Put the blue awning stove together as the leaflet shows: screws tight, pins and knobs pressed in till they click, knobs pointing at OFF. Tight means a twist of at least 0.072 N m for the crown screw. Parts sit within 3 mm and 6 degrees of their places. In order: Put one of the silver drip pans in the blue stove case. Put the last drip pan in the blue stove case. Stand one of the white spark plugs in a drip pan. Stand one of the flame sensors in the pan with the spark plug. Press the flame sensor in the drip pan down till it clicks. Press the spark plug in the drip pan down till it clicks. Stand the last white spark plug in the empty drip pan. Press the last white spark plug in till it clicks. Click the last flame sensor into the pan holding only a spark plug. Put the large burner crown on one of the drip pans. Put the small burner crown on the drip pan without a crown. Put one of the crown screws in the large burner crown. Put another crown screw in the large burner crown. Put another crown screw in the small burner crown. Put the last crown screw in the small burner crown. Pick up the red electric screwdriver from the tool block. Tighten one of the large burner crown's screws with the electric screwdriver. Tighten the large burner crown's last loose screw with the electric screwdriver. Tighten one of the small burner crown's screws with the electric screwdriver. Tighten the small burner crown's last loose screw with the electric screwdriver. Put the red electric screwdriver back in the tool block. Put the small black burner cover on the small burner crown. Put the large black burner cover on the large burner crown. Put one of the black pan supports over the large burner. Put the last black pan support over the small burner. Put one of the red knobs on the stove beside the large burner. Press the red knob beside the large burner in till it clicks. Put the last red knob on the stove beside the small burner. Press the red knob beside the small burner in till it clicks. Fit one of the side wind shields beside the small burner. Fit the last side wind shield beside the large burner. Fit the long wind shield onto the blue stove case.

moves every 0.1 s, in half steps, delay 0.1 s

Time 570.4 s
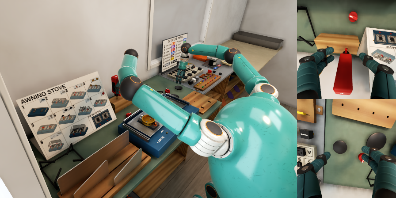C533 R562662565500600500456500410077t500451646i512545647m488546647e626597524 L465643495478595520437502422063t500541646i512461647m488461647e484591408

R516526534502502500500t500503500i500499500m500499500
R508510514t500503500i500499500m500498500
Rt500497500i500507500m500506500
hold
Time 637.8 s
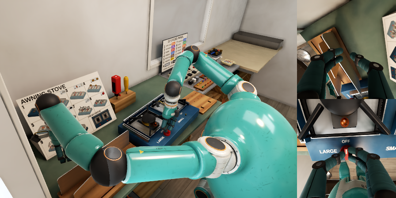C533 R528661429500600500560500580006t500488644i512511646m488511645e557587498 L424647374507600498464504593016t500517645i512484646m488484647e476598325

R500504502t500498500i500503500m500503500
Rt500498500
Ri500502500m500501500
hold
hold
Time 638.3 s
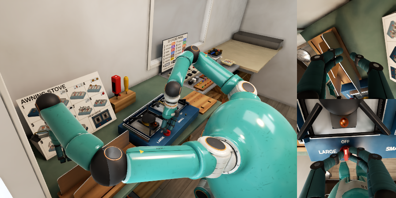C533 R528662430500600500560500580012t500485644i512514646m488514645e557588498 L424647375507600498464504593016t500517645i512484646m488484647e476598325

R500474500498500500500t500498500i500503500m500501500
R500444502t500495501i500503501m500503501
R502426518498502498500i500503501m500504501
R506428540498506496500i500502501
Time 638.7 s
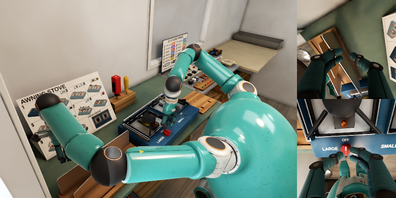C533 R528654430500600499560500580017t500482645i512517646m488516646e559585498 L424647374507600498464504593016t500517645i512484646m488484647e476598325

R510456572496508496500i500502500e560488548
R512486598496506496500
R515500610498506496500
R515502610498506498500m500501500
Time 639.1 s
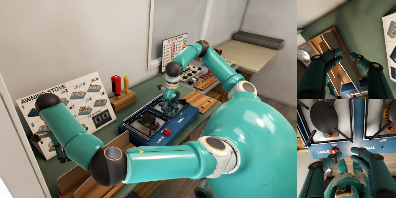C533 R530646448503600497564500577021t500480645i512519646m488518646e572583508 L424647374507600498464504593016t500517645i512484646m488484647e476598325

R513502608498506498500
R513500608498506496500e574514538
R513500608498506496500
R513500608498506498500
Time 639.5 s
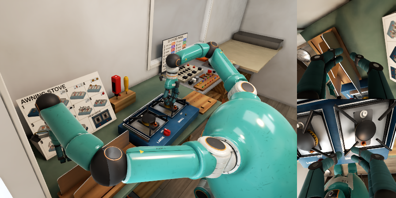C533 R533646471505600495568501573022t500480645i512519646m488519646e589588520 L424647375507600498464504593016t500517645i512484646m488484647e476598325

R513502610500506498500
R513502608500506496500
R513500608498506496500
R515500610498506498500e540508508
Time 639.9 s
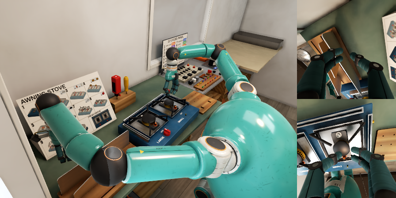C533 R536646495507599493571500570022t500480645i512519646m488519646e602592525 L424647375507600498464504593016t500517645i512484646m488484647e476598325

R515502608498506498500e532502504
R513502608500506498500e520508504
R513510608500506496500e512512504
R516520606498506496500
